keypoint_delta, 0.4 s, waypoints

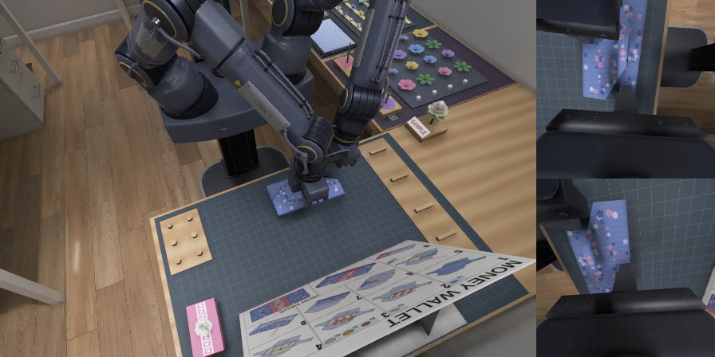R 54 659 382, 0 100 0, 32 0 -95, 0. L 110 662 473, -24 97 -9, -34 0 94, 0. Base. Camera 694, -5 82 56, 100 7 0

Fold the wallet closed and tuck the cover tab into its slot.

R501502497500500500500500500 L500509499500499502500499502 B500500500
